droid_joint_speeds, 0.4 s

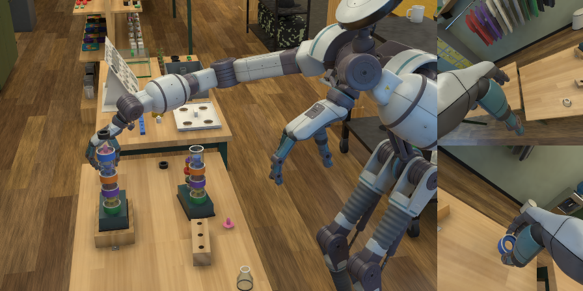R joints 87 53 -64 68 53 -53 35, 903 -531 89, 0 0 -100, 96 -27 0, 50, tips 21 21 153, 34 91 155, 9 92 155. L joints 102 75 -44 110 77 -89 30, 662 458 502, 1 0 -100, -100 0 -1, 119, tips 22 14 152, 30 -130 154, 6 -130 154. Torso joints 450. Base. Camera 1311 1374 1123, -38 -81 -45, -90 43 -1

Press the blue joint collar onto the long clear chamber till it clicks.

[0.04, 0.21, 0.00, 0.67, -0.05, -0.30, 0.26, 0.70, 0.000, 0.000, 0.000, 0.000, 0.000, 0.000, 0.000, 0.000, 0.000, -0.01, 0.00, 0.00, 0.00, 0.00, 0.00, 0.00, 0.00, 0.000, 0.000, 0.000, 0.000, 0.000, 0.000, 0.000, 0.000, 0.000, 0.002, 0.000, 0.000, 0.000]
